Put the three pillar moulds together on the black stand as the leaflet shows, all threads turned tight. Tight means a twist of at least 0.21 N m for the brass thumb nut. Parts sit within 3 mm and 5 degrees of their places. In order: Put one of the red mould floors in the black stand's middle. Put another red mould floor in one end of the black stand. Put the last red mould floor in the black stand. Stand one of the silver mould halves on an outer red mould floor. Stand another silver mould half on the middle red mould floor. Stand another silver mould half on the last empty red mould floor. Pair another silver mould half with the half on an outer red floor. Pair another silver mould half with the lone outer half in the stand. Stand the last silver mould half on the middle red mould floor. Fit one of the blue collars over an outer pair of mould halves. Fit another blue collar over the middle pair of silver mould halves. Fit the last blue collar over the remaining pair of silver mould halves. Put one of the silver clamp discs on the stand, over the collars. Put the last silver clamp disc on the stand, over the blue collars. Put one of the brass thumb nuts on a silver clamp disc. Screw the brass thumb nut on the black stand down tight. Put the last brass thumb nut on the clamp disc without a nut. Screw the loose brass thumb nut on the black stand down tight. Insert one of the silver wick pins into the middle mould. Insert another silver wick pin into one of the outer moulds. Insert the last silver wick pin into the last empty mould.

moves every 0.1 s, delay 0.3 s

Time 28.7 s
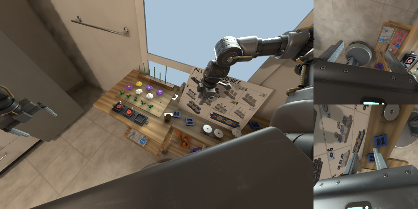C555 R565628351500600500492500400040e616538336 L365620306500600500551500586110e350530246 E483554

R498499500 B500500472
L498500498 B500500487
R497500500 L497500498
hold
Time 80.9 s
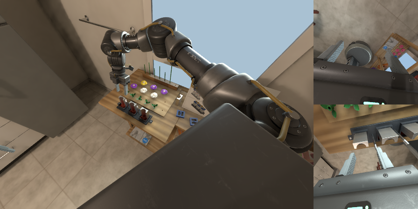C555 R448630368491598481591500459062e513545361 L350620262500600500523500597110e353530205 E466554

R568500503504473499500e554486510
R568500503504472499500e554485506
R567500504504472500500
R568501504504472501500
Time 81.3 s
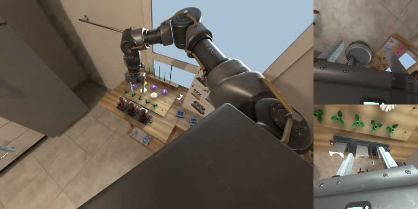C555 R472630370498599485600501492066e530541367 L349620262500600500523500597110e353530205 E466554

R568501504504472501500
R568501504504473501500
R566504504503473502500
R561510503503474502500e561506484
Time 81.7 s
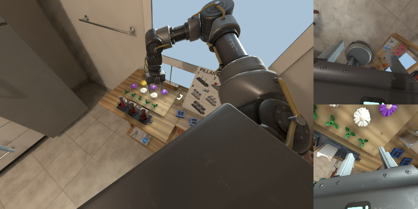C555 R502630372502600492594501534066e556537369 L350620262500600500523500597110e353530205 E466554

R551520502502478502500
R537527502502484501500
R522525502501491500500e521522494
R509516501500496500500
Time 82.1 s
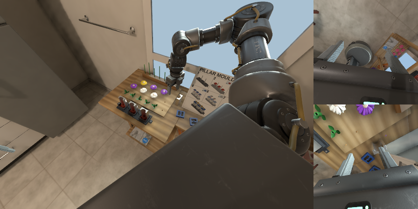C555 R533634374501600499570500571066e588540362 L349620262500600500523500597110e353530205 E466554

R502508500
hold
hold
hold
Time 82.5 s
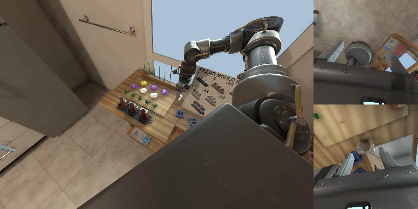C555 R541643374500600499561500579066e593547360 L349620262500600500523500597110e353530205 E466554

R500504500
R500509500501501500500
R500515499e500512501
R499519499e498516502
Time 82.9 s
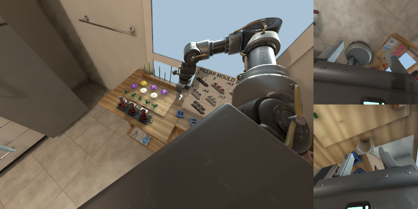C555 R541644374500600500561500579066e593547361 L349620262500600500523500597110e353530205 E466554

R500516500e500514501
R500510501500500501470e500506500
R500505500
hold
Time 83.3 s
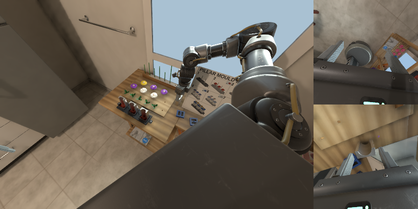C555 R541650374500600500562500579066e593553361 L350620262500600500523500597110e353530205 E466554

R500500499
hold
hold
hold
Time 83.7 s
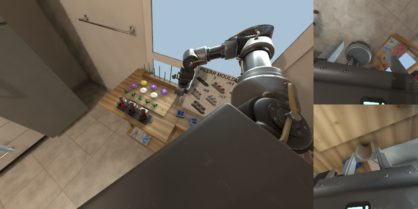C555 R541651374499600500562500579050e593552361 L349619262500600500523500597110e353530205 E466554

hold
R499493500500501500500
R496483499500502500500
R485468498500506500500
R473456498500511499500
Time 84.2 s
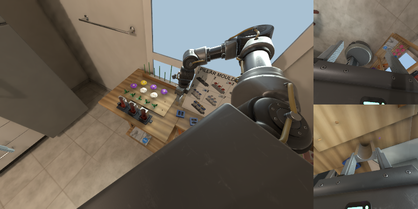C555 R541651374500600500562500579050e593552361 L349619262500600500523500597110e353530205 E466554

R457450496499516499500e467469511
R445449495500520500500e453462512
R439453494500523500500e444457509
R437459493500525500500e440458504
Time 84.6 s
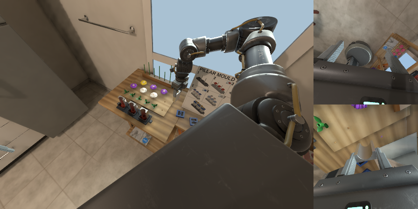C555 R533636373500600500571500570050e589546362 L349619262499600500523500597110e352530205 E466554

R438472493500525500500e440473502
R438484494500525500500e441489502
R438494494500525500500e439497500
R437499494500525501500e438495495
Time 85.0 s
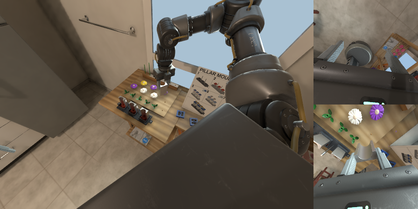C555 R503617370500600501593500537050e560527366 L350620262500600500523500597110e353530205 E466554

R437500494500524501500e439495490
R437499494501525500500e439501487
R438500493501525500500e440507484
R439500493500524501500e442510481
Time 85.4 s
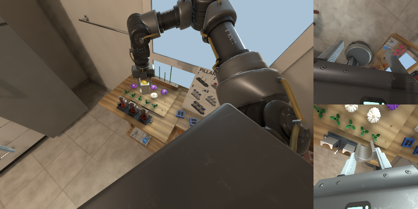C555 R479616367500600500600500505050e540526365 L349620262500600500523500597110e353530205 E466554

R442502494500523501500e444510477
R449506495501521500500e448508473
R460515496501516500500e459513477
R474524498501510500500e473521486
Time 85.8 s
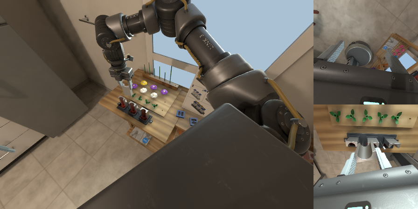C555 R449616364500600500593499464050e507529355 L350620262500600500523500597110e353530205 E466554

R488535500500505501500
R498543502
R502544502
R502538501
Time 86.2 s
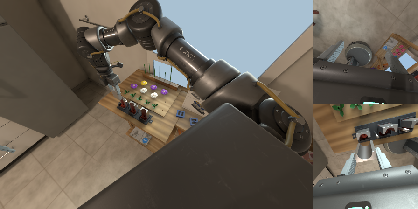C555 R436626363501600500586500449050e493538348 L350620262500600500523500597110e353530205 E466554

R501526499
R500515499
R500506500
hold
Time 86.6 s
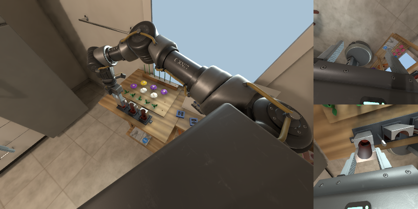C555 R436643363500600500586500449050e492549348 L350620262500600500523500597110e353530205 E466554

hold
hold
hold
hold
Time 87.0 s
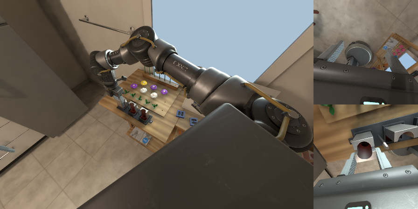C555 R436645363500600500586500449050e491550348 L349620262500600500523500597110e353530205 E466554

R500499499
hold
hold
R500499500
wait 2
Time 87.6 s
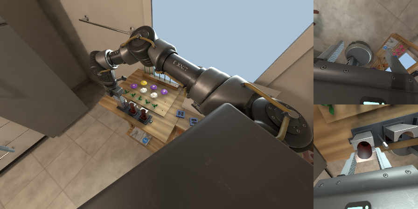C555 R436644363500600500586500449050e491550348 L350620262500600500523500597110e353530205 E466554

hold
R501499502500501500500
R502500502
R502501502
R501502501
R501503501
R500504500
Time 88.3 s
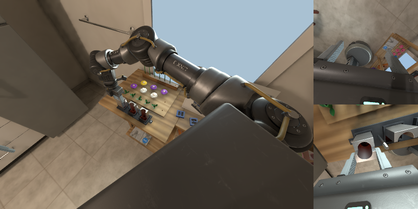C555 R436644363500600500585500448050e492550348 L350620262500600500523500597110e353530205 E466554

R500504500
R500504500
R500505500
R500505500
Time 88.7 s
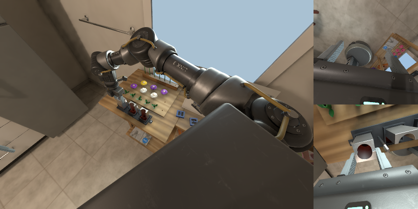C555 R437646364500600500585500448050e491552348 L350620262500600500523500597110e353530205 E466554

R500504500
R500502499
hold
hold
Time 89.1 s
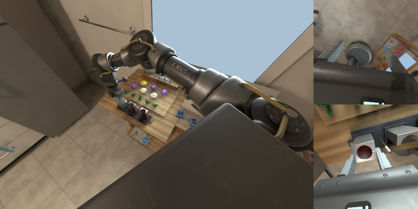C555 R437648364500600500585500448050e491554348 L349620262500600500523500597110e353530205 E466554

R501501500500500500510
R501501500500500500505
hold
hold
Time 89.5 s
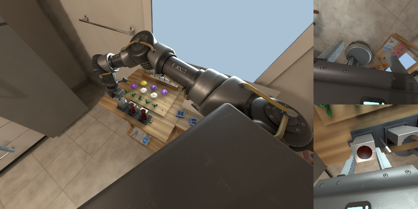C555 R437649364500600501585500448050e491554348 L349620262500600500523500597110e353530205 E466554

hold
hold
R500490500
R500478500
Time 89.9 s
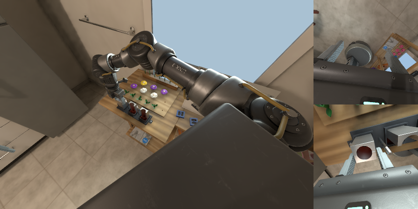C555 R437649364500600501585500448055e491554348 L350620262500600500523500597110e353530205 E466554

R500463500
R501454500
R509461500500498500500
R520476499500494500500
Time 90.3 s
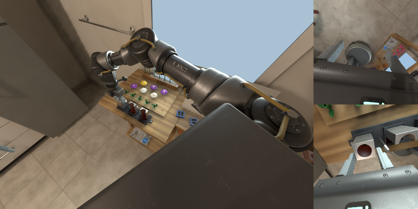C555 R437645364500600501585500448055e492551349 L350620262500600500523500597110e353530205 E466554

R538489500500488500500
R555497501499483500500e552484527
R566500501499480500500
R571500501500478500500
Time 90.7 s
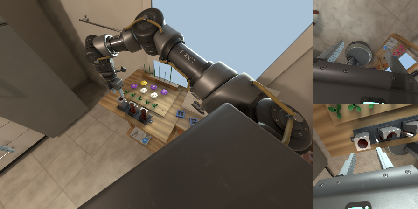C555 R443628364500600501589501454055e503537355 L350620262500600500523500597110e353530205 E466554

R572500500500478499500
R573500499499478499500
R572501499499478499500e566492507
R572501500499477499500
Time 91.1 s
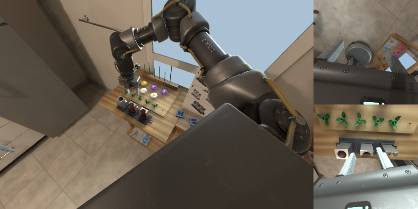C555 R471628364499600501598501483055e530532365 L349620262500600500523500597110e353530205 E466554

R571500500499478500500
R569500500500479500500
R558500500500482499500e560510492
R545500500500486499500e547511491
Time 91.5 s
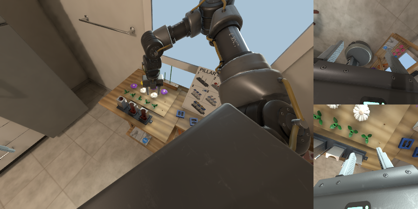C555 R498628364500600500599500512055e553530367 L350620262500600500523500597110e353530205 E466554

R527500500500491499500e528508494
R511500500e511502497
hold
hold
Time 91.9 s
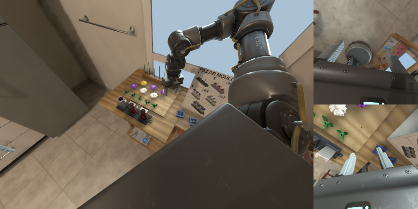C555 R525628364499600500592500540055e581534363 L349619262500600500523500597110e352530205 E466554

R500499500
R501500500
hold
hold
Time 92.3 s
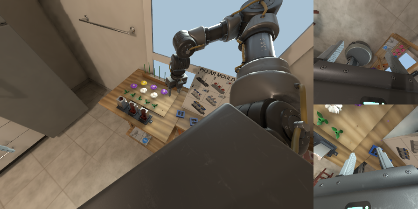C555 R527628364500600500591500541055e582534363 L350620262500600500523500597110e353530205 E466554

hold
R500501501
hold
hold
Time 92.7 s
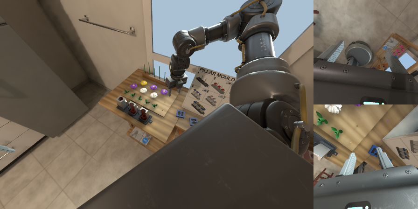C555 R527628364500600500591500541055e582534363 L349620262500600500523500597110e353530205 E466554

hold
B500500498
B500500491
B500500481
B500500471
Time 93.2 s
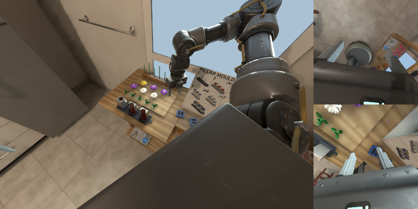C555 R527628365500600500591500541055e582534363 L349620262500600500523500597110e353530205 E466554

R502500500 L502499502 B500500462
B500500454
B500500446
R501500500 B500500439
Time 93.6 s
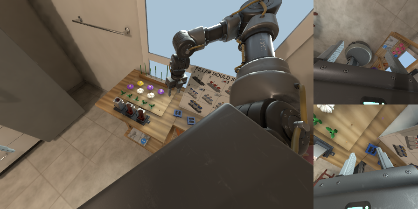C555 R527628365500600500591499541055e582534363 L350620262500600500523500597110e353530205 E466554

L500500501 B500500434
B500500429
R501500500 B500500424
L501499500 B500500421
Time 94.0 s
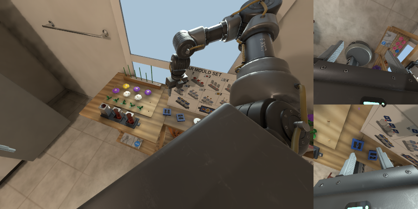C555 R527628365500600500591500541055e582534363 L350620263500600500523500597110e353530205 E466554

B500500420
B500500421
B500500420
B500500423
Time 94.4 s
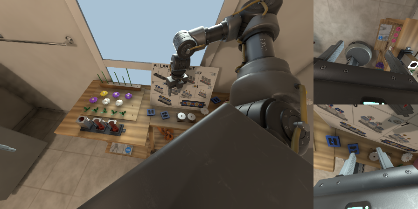C555 R527628365500600500591500541055e583534363 L350620263500600500523500597110e353530205 E466554

B500500427
B500500430
B500500436
B500500443
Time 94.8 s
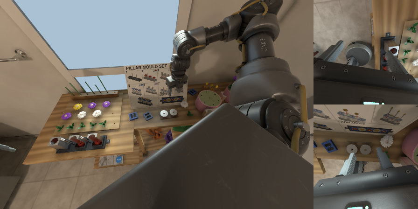C555 R527628364500600500591500541055e586534361 L350620263500600500523500597110e352530210 E466554

B500500450
B500500458
L499500498 B500500467
R499500499 B500500477
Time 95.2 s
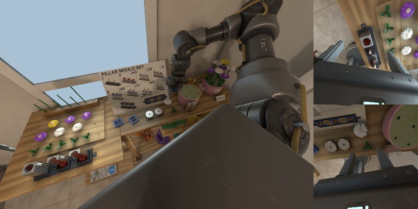C555 R527628364500600500591500541055e585534361 L350619263500600500523500597110e352530208 E466554

B500500486
R498499500 L499500498
hold
hold
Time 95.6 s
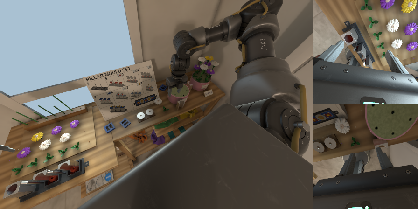C555 R527628364500600500591500541055e582534363 L349619263500600500523500597110e353530205 E466554

hold
L501500501
hold
hold
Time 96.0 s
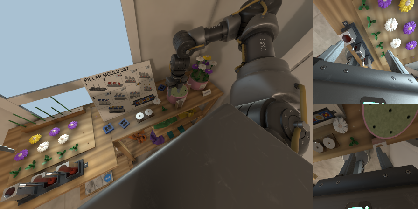C555 R527628365500600500591500541055e582534363 L349620262500600500523500597110e353530205 E466554

hold
R508504499500499500511
R518509499
R527519499500498500500
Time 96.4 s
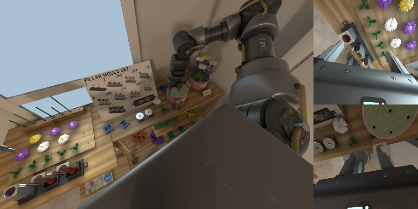C555 R527628365500600500591500541055e582534363 L350620262500600500523500597110e353530205 E466554

R532528500500497500500
R524526500
R511517500e512517497
R502508500
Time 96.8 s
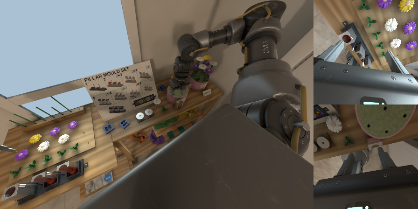C555 R534632364500600500590500543066e589538362 L350620262500600500523500597110e353530205 E466554

R499502499500500500500
hold
hold
hold
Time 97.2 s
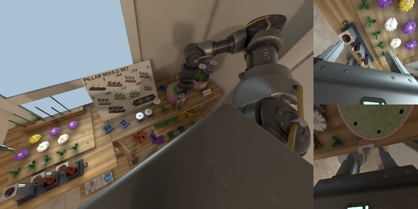C555 R540640364500600500590500544066e594545360 L350619262500600500523500597110e353530205 E466554

hold
R501505502
R501511503
R501519502
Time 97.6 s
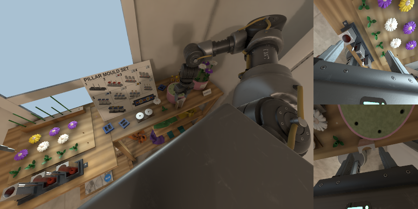C555 R540640364500600500590500544066e594545360 L349619262500600500523500597110e353530205 E466554

R500523501
R501520501e498515502
R500513500500500500470e500512501
R500506500e501508500
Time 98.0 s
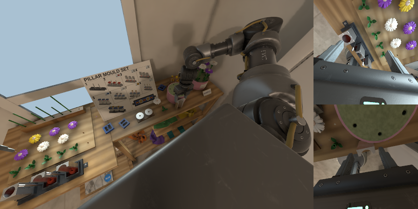C555 R540646365500600500590500544066e593548361 L350619262500600500523500597110e353530205 E466554

R500502500e500502500
hold
hold
hold
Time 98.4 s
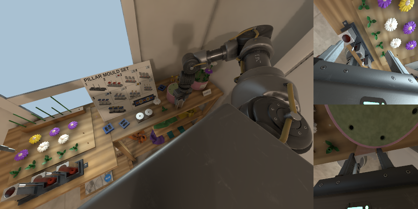C555 R540652365500600500590500544050e593552361 L350620262500600500523500597110e353530205 E466554

hold
hold
hold
R500492500
R499482499500499500500
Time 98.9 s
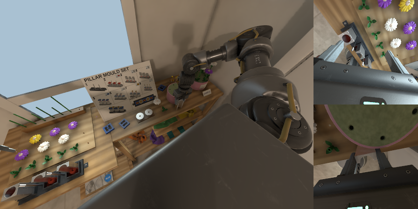C555 R540652365500600500590500544050e593553361 L350620262500600500523500597110e353530205 E466554

R494467497500496500500
R488456494500492500500
R474449488500483500500
R461448482500474500500e466459508
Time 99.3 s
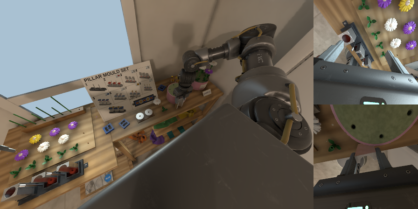C555 R540647365500600500589500545050e593551361 L350620262500600500523500597110e353530205 E466554

R449449478500466500500e451452509
R443452474500461499500e442454507
R440465472500460499500e436464505
R440479472499459500500e434475502
